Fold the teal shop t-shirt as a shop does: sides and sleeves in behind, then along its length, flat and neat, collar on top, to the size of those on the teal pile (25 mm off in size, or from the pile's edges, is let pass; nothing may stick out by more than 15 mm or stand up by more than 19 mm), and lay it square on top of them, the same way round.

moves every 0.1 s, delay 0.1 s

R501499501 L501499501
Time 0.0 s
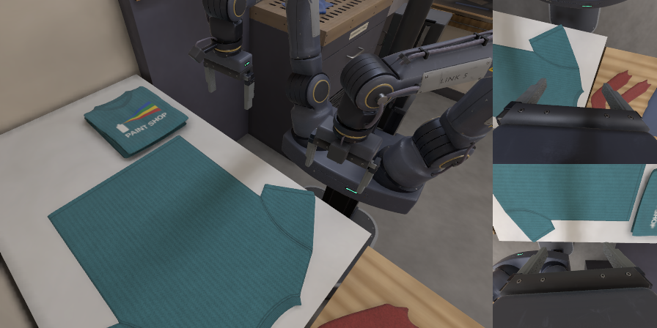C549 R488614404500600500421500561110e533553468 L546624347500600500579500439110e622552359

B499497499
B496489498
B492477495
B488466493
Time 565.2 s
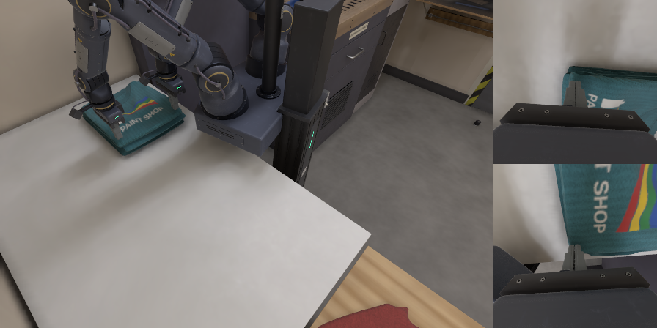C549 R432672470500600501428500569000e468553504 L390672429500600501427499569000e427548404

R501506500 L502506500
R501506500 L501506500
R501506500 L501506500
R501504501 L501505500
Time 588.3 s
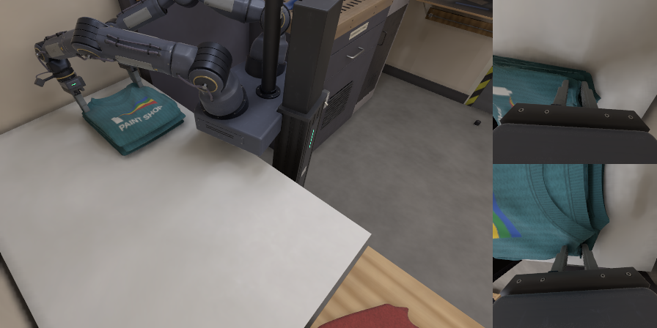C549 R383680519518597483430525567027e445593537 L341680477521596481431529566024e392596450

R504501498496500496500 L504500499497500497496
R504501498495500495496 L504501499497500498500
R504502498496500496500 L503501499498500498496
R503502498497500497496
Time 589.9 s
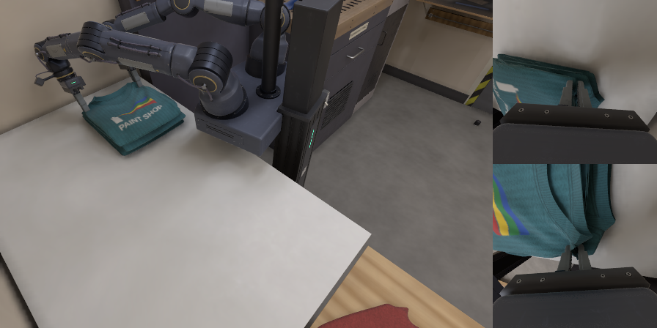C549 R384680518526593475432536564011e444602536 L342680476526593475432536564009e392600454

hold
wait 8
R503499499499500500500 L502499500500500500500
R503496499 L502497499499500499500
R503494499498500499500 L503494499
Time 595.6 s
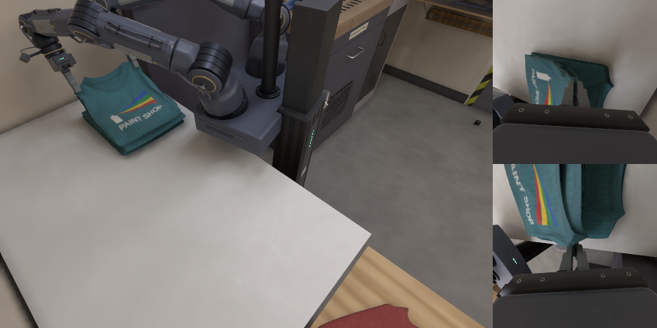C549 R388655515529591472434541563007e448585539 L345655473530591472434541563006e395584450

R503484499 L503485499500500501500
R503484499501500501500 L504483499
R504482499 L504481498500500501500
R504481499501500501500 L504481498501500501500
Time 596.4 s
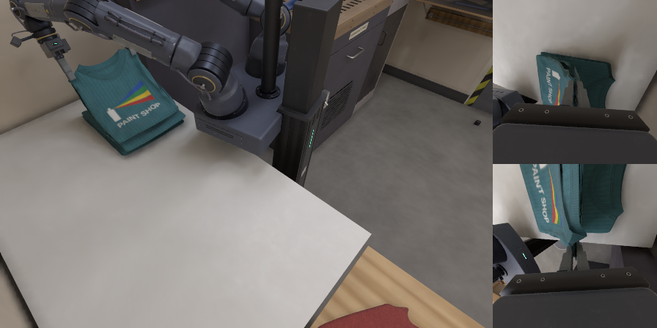C549 R389641514527593474433538564007e451576538 L347641471528592474433538564006e398574446

R506476497502500503500 L505476497502500502500
R506475497502500503500 L505475496502500503500
R506475497503500503500 L506475497503500503500
R506476497503500503500 L506475497503500503500
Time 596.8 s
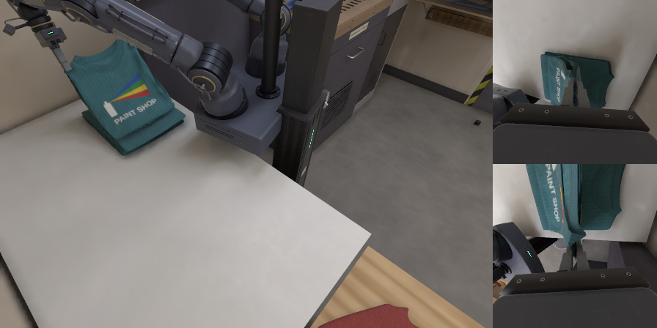C549 R391631513524594476432534565007e455568537 L349631469524594476432534565006e402567443

R506476497503500503500 L506476496503500503500
R506476497503500503500 L506476497503500504500
R506476496503500504500 L506476497503500504500
R506477497503500504500 L505476497503500503500
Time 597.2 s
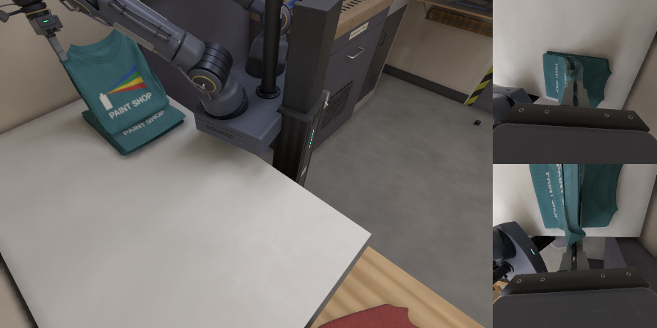C549 R393621511520596481430527566007e459562535 L351621468520596481430527566006e406560438

R506478497503500504500 L505477497503500503500
R505479498503500503500 L504478497503500504500
R505479498503500503500 L505479497503500504500
R505480498503500503500 L505481498503500503500
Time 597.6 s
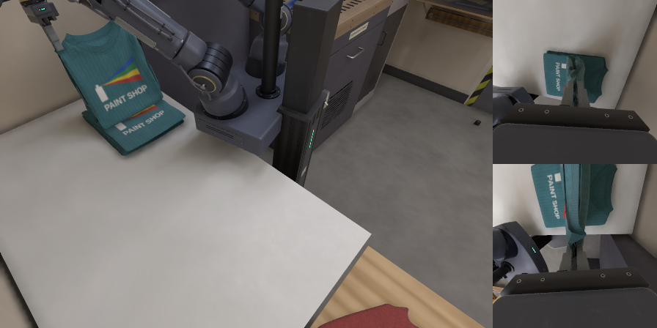C549 R394612510514598486429520567007e463556534 L352611467515598485429521567006e411554435

R505482498503500503500 L504482498503500503500e506495492
R504484498503500503500 L504483498503500503500
R504485499503500503500 L504485498503500503500
R504487499502500503500 L504486499
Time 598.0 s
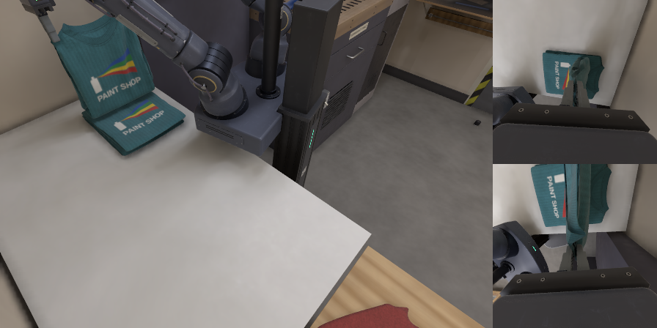C549 R396604509510599490428514568007e466552532 L353604465510599490428514568006e414551431

R504489499502500502500 L503489499502500502500
R502493499501500501500 L502493500
L502497500
hold
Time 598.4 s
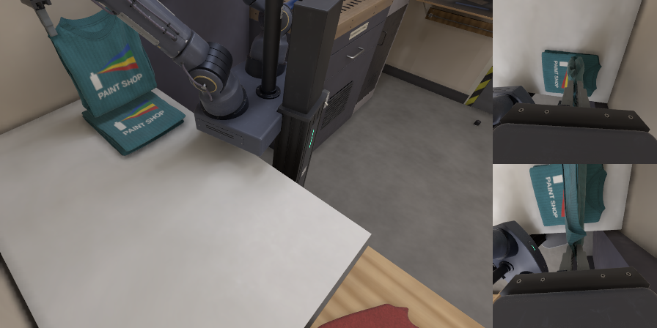C549 R396600508507599493428510569007e468550530 L354600465508599493428510569006e417549429

R502499501
hold
hold
hold
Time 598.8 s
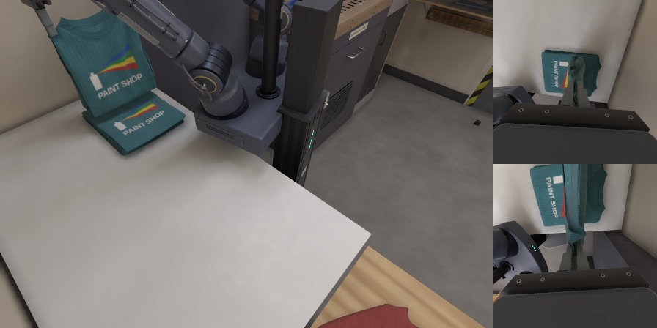C549 R396600508507599493428510569007e468550530 L354600465508599493428510569006e417549429

hold
hold
hold
hold
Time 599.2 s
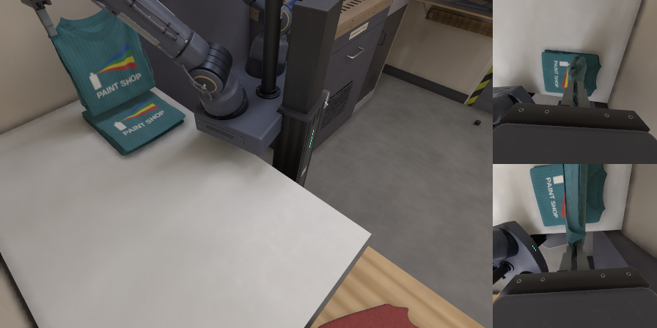C549 R396600508507599493428510569007e468550530 L354600465508599493428510569006e417549429

hold
hold
hold
hold
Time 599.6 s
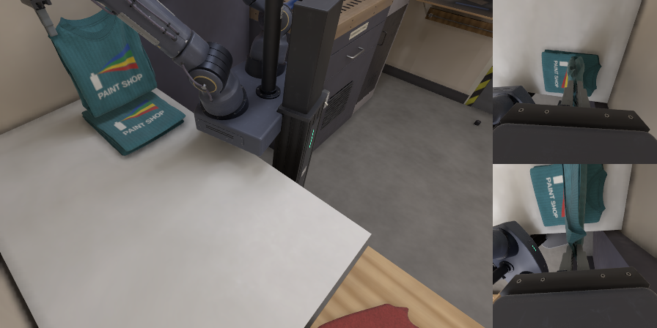C549 R396600508507599493428510569007e468550530 L354600465508599493428510569006e417549429

hold
hold
hold
hold
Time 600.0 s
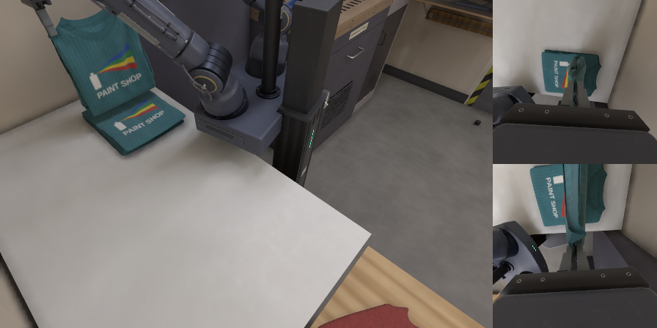C549 R396600508507599493428510569007e468550530 L354600465508599493428510569006e417549429

R505499497 L505498497
R509499494 L509498493
R512498491 L512498490
R513498491 L513498490
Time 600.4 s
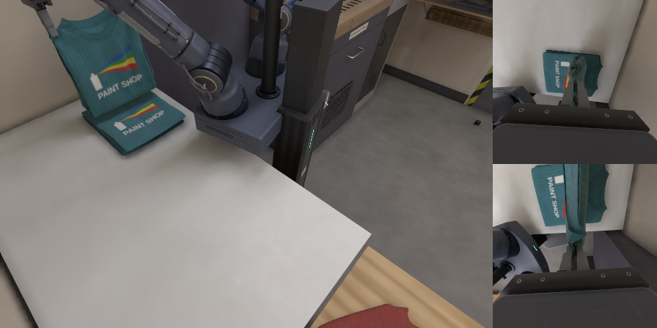C549 R398600506507599493428510569007e469549530 L356600463508599493428510569006e418548428

R513499490500500501500 L514498489500500501500
R513499489 L514498489
R515498488 L516498487
R515498488 L516499487
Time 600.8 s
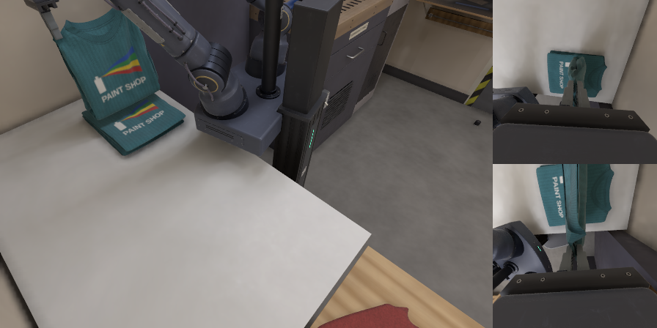C549 R403600501506600493428510569007e473545530 L361599458507600493428510569006e424544423

R516499488 L516499486
R516499487501500500500 L516498486
R516499487 L517498486
R517499486 L518499485501500501500
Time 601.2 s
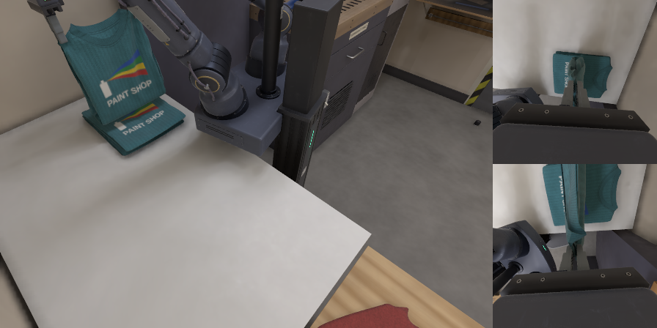C549 R409599496507600494428509569007e478542529 L367599452507600493428510569006e431540418

R517499486500500501500 L518499485
R518499486 L518498485
R518499486 L518499485
R518500485 L518499484
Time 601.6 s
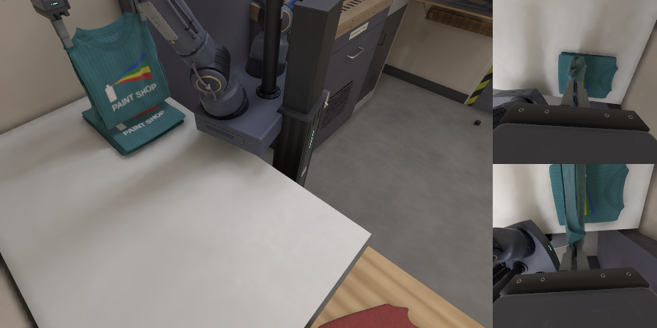C549 R416599489506600494428508569007e482539528 L374599445506600494428508569006e440536415

R519500484 L519499484
R519500484500500501500 L519499484
R518500485501500501500 L518500485501500501500
R517500485 L517500485
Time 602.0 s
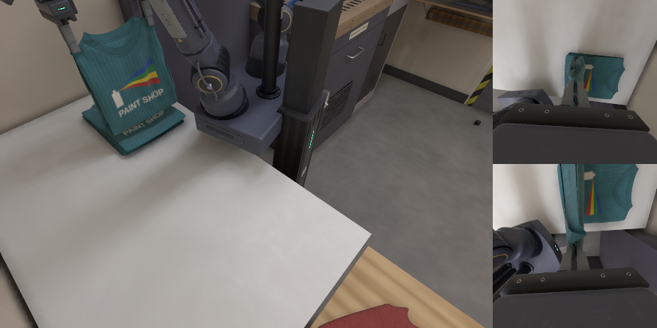C549 R423600482505600494428508569007e486537527 L382600438506600494428508569006e450533413

R516500487 L517500486
R515501488 L515501487
R513501490 L513500490
R511501492 L511500491
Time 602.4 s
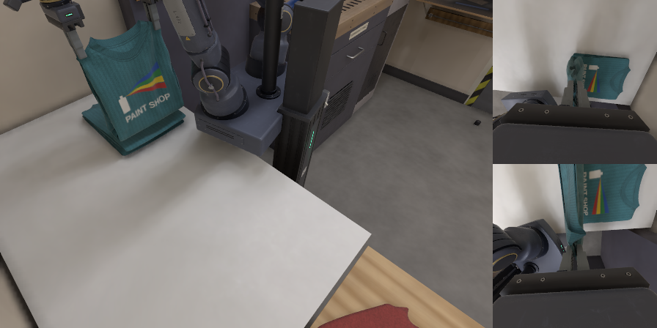C549 R429600477505600495428507569007e489535525 L388600432505600495428507569006e459531412

R510501493 L510501493
R508502494 L508502494
R507502495 L507502495
R506503496 L506503496
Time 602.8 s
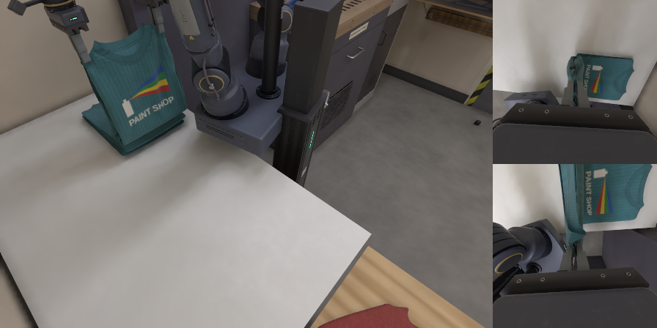C549 R432601474505600495428507569007e491534525 L391601429505600495428507569006e463531412

R506503497 L506503497
R505503497 L505503497
R504503498 L504502498
R503502499 L503502499
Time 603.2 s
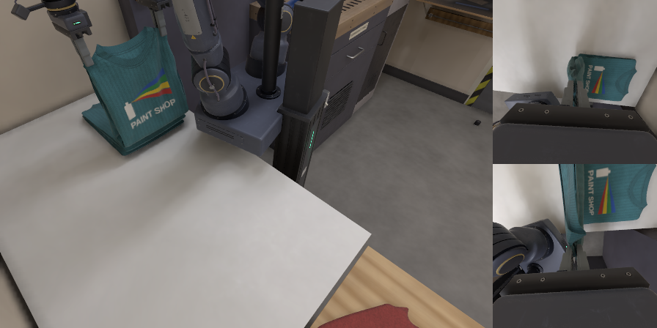C549 R434603472505600495428507569007e491534524 L393603427505600495428507569006e465530413

R502501500
R502500500
hold
hold
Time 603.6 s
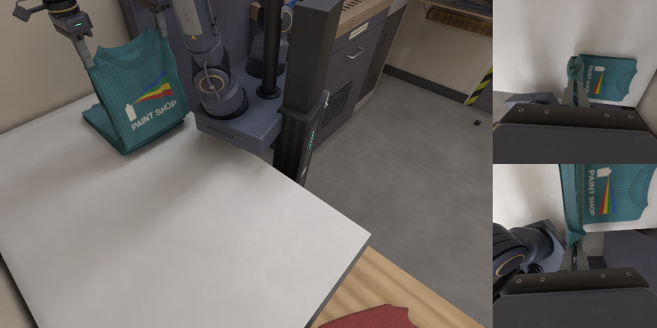C549 R434604472505600495428507569007e491534524 L393604427505600495428507569006e465530413

hold
hold
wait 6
R502501501 L501501500
R502503501 L501503500
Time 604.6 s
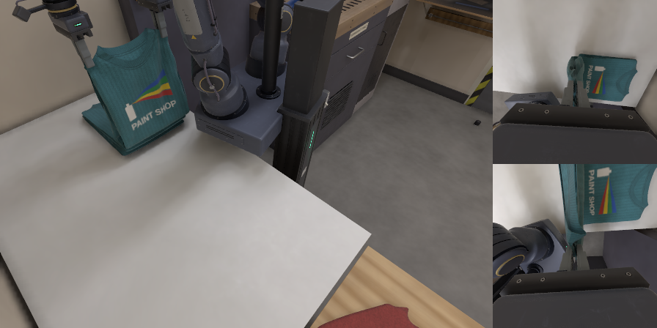C549 R434604472505600495428507569007e491534524 L393604427505600495428507569006e465530413

R501504501499500499500 L501505501499500499500
R500505501 L501505501
R500505501499500499500 L500505502499500499500
R500506502499500499500 L500505502499500499500
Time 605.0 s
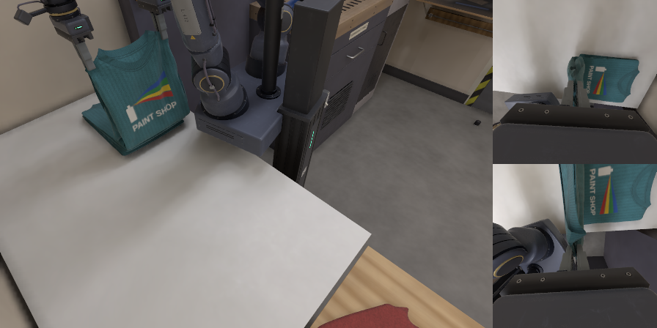C549 R434606472506600494428509569007e490534524 L393606427506600494428509569006e464530412

R499506503498500499500 L499506503498500499500
R499507503498500498500 L499507503498500499500
R499507503498500498500 L498507503498500498500
R499507503498500498500 L498507503498500498500
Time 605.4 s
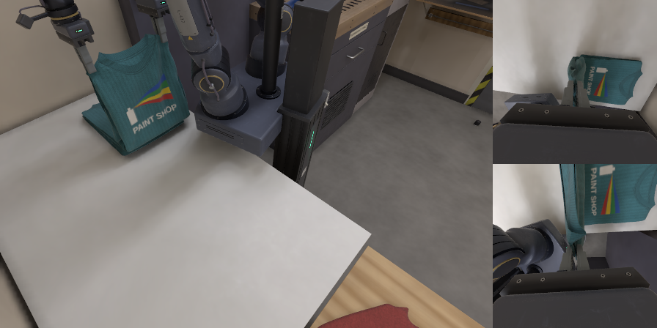C549 R433609473509599492428512569007e489535525 L392609428508599492428512568006e460531412

R497508504497500497500 L497508505498500497500
R496509506497500497500 L496508506497500497500
R494509508497500497500 L494508507496500497500
R493508508496500496500 L493508508496500496500
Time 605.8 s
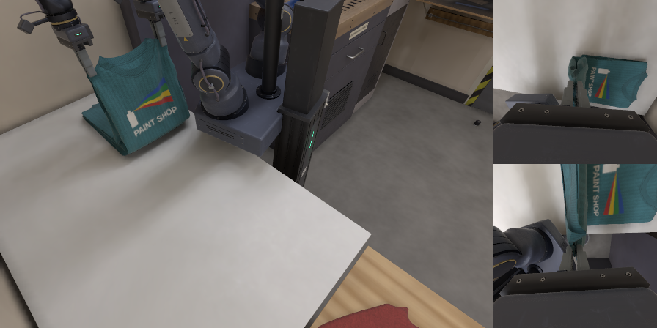C549 R431613474513598488429517568007e486537527 L390613430513598488429517568006e454532412

R492508509496500495500 L492509510496500496500
R491509510496500495500 L491509511496500495500
R490510511496500496500 L490509510495500495500
R490510511495500496500 L490510511496500496500
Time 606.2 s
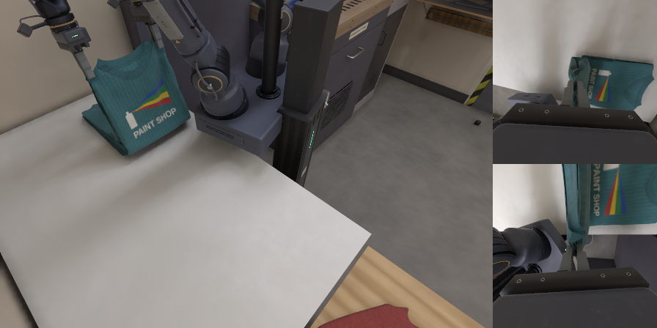C549 R427617478519597482430526567007e480540530 L386617434519597482430526567006e443536413

R490511512495500496500 L490511511496500496500
R490511512496500496500 L490511512496500496500e472514505
R490512511497500496500 L490511511496500496500
R489512512496500496500 L489512512496500496500
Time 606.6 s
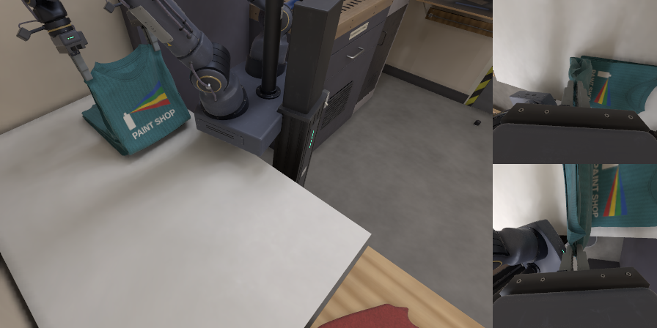C549 R422622483525594476432535565007e474545533 L381622439525594476432535565006e431541416

R488512513496500496500 L488512513496500496500
R487513514496500496500 L488513514496500496500
R487513513496500496500 L488513513496500496500
R487513513496500496500 L488513513496500497500
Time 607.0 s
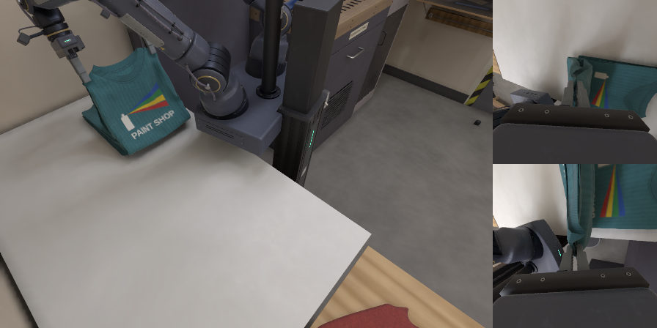C549 R417627488531591471435542563007e468552536 L375627444531590471434543562006e419548421

R488513513497500497500 L487512513496500497500
R488513513497500497500 L487513513497501497500
R488513513498500498500 L489513512498500498500
R489514512498500498500 L490513512498500499500
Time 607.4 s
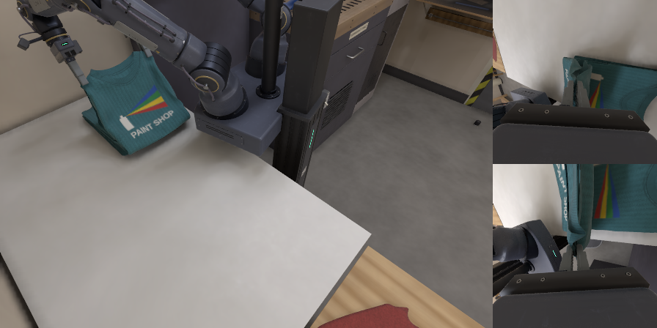C549 R411633494535587466437549560007e461560538 L369633450536587466437549560006e410556428

R490514511 L490513511
R491513511 L490513511
R491512510 L491513511500500499500
R491513510500500500500 L491513510
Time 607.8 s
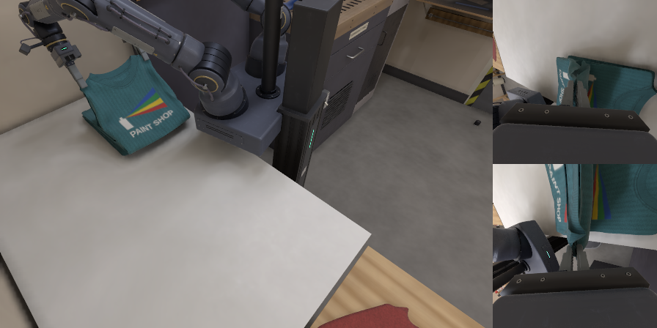C549 R405639499537586464438551559007e457566540 L364639454537586464438551559006e404563434

R492513509 L491512509
R492513509499500499500 L492512509
R493512508 L493512508499500500500
R493512508 L494512508
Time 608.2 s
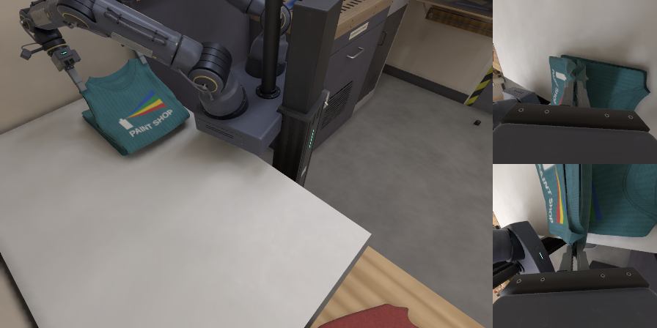C549 R401645503538585464438552559007e453573540 L360645459538586464438552559006e400569438

R494511508 L494511508
R495510507 L494510507
R495509506 L495509506
R495509506 L496509505
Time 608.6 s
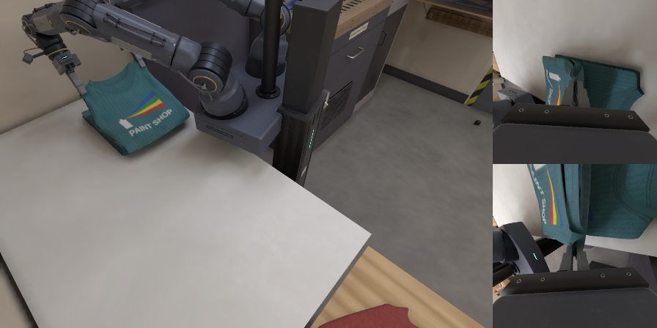C549 R398650506538585464439553559007e450579540 L357651462538585464438553559006e397575443

R496509506 L496508505
R497507505 L497507505
R499504503
hold
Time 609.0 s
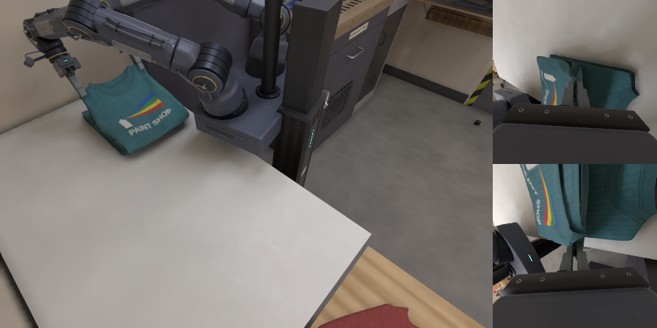C549 R395654508538585464438553559007e449583540 L354654464538585464438553559006e396580445

hold
hold
hold
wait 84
R500502502 L499502502
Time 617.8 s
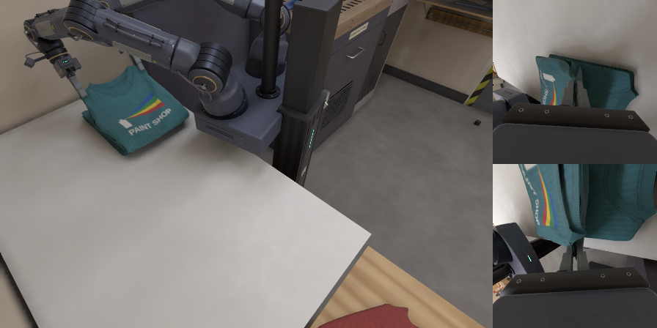C549 R395655509538585464438553559007e448584539 L354655464538585464438552559006e395580446

R498506503 L498506504
R497508505500500501500 L497508505
R497509505501500501500 L496509505501500501500
R497509505501500501500 L496509505
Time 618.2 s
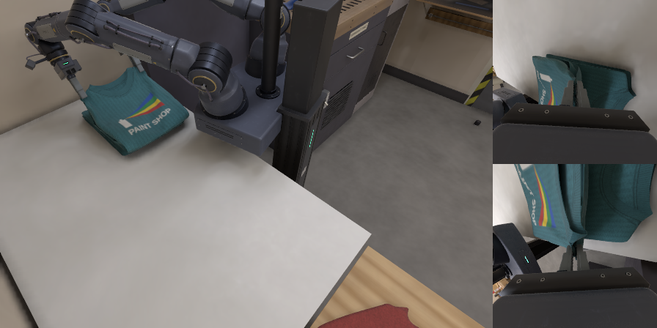C549 R394658510537585464438552559007e448586539 L353658466538585464438552559006e395583447

R497510505501500501500 L496510505501500501500
R496511506501500502500 L496510506501500502500
R495511506501500502500 L496511506502500502500
R496510506502500502500 L496511505502500502500
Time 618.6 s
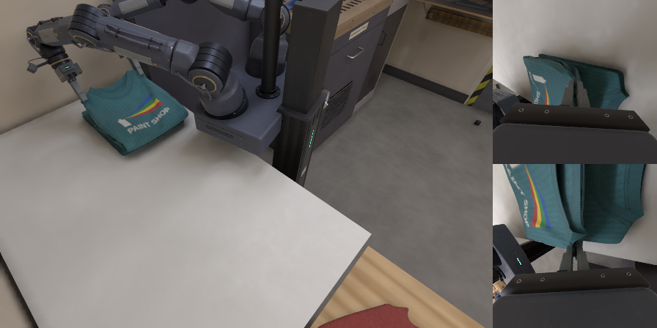C549 R391662512536587466437550560007e446590539 L350662468536587466437550560006e394587449

R496511506502500502500 L495511505502500502500
R496510506502500502500 L495510506502500502500
R496511505502500503500 L496510506502500503500
R496510505503500503500 L497510505502500503500
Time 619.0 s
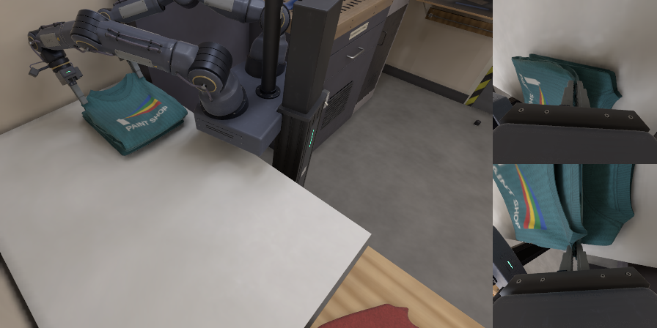C549 R389667515534589468436546561007e445594538 L348668470534589468436546561006e393591451

R497509505503500503500 L497509504503500503500
R497509504503500504500 L497509505504500504500
R498509504503500504500 L498508505503500504500
R498507504503500503500 L498507504503500503500
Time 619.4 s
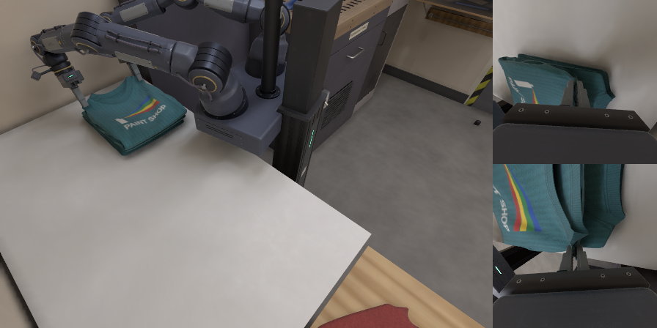C549 R387672516529592472434540563007e445595538 L346672472530591472434540563006e392592451

R498506504502500503500 L498506503503500503500
R498505503502500503500 L498505503502500503500
R499504503502500502500 L498503503502500502500
R499503503502500502500 L499503503502500502500
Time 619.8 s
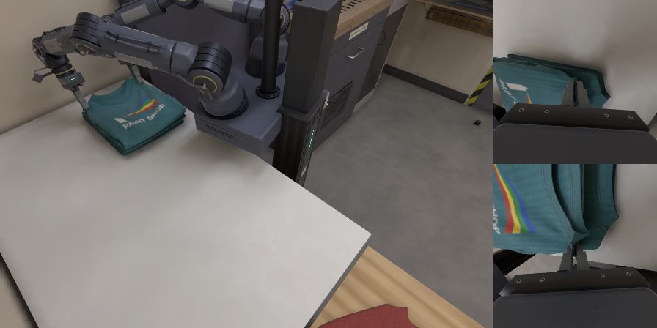C549 R385675518526593475432536564007e445595538 L344675474526593475432536564006e392592450

R499503503 L499503502
R500502502501500502500 L499502502501500502500
R500502502
R501500501501500501500 L501500501
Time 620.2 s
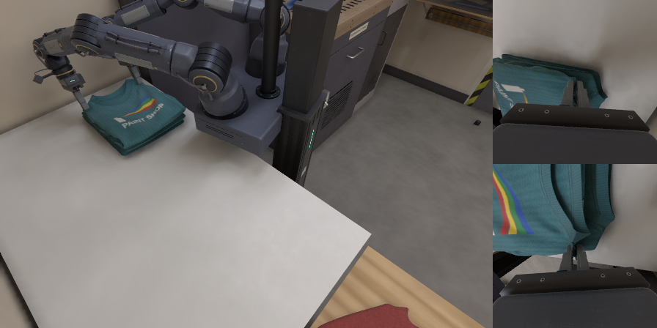C549 R385676519524594477431533565007e445595537 L343676475524594477432533565006e392593450

hold
hold
R501499501
hold
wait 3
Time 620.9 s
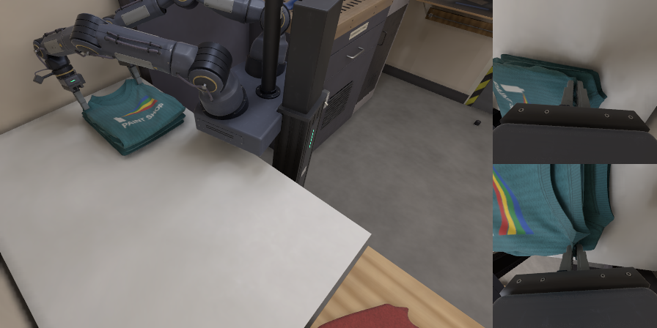C549 R385676519523595478431532565007e445594537 L343676475524594477432533565006e392593450

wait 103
R500500501 L500500501501500501500
R499502502 L499501502502500502500
R499502503501501501500 L498502503502500502500
R499502503502501502500 L497502504502500502500
R499501503502500502500 L498502504501500502500
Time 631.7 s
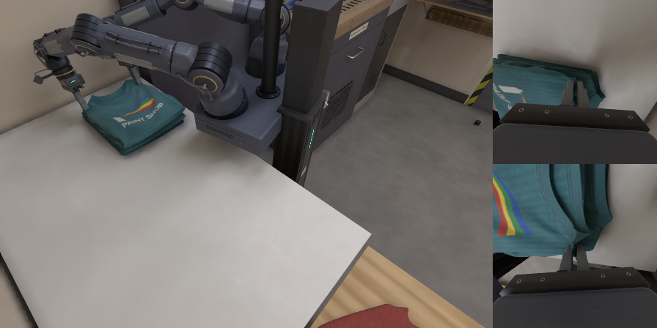C549 R384677519523595478432532565007e445596537 L343677475523595479431531566006e392593449

R499501502 L498501503501500502506
R499501502
R500500501500500501505 L500500501501500501510
R501500501 L501500501500500500506
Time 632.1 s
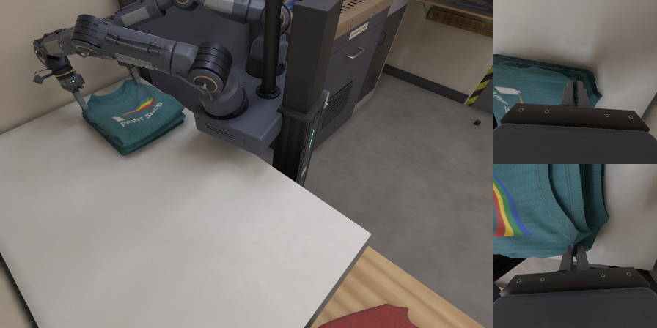C549 R383678520522595479431530566007e445596537 L342677476521596480431529566006e392594450

R501500501500500501513 L501500501500500500514
R501501501501500501500 L501500500500500501500
R501499500501500501506 L501499500501500502510
R501498501502500501500 L501498501502500502500
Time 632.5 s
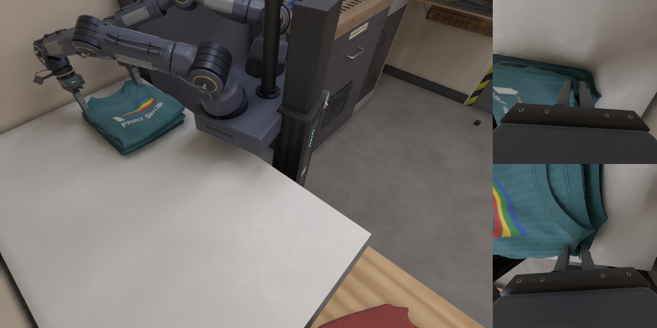C549 R383678521521596480431529566020e445596537 L341678477521596480431529566014e392594450

R500498502502500502504 L500498503502500502505
R498498503502500503500 L498498503502500503500
R497498504503500504500 L497497504503500504500
R497497505504500505500 L497496505504500504500
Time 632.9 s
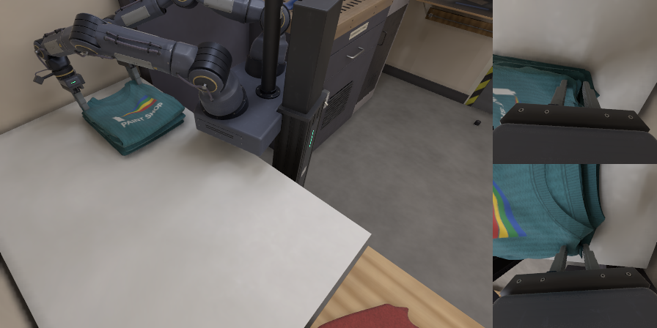C549 R382678521518597482430525567030e445594537 L340678477518597483430525567030e392592448

R496496505505500505500 L496496506505500505500
R495496506505500506500 L495496506506500506500
R495496506506500507500 L494496506506500507500
R495495507506500507500 L495496506506500507500e501495488
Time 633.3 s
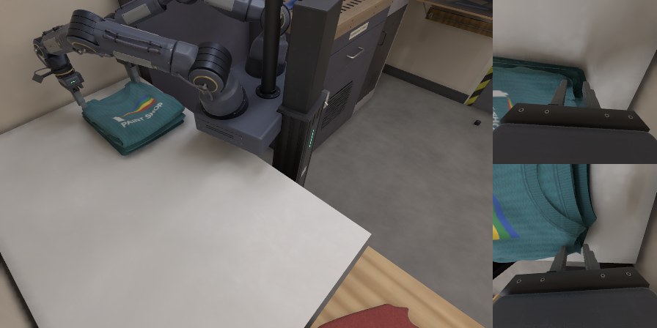C549 R379677523511599489429516568030e446590536 L338677480511599490428515568030e393589445

R495494507506500507500 L495494506506500507500
R496491505505500505500 L496490505505500505500
R498486503504500504506 L498485504504500504506
R501483501 L501482501
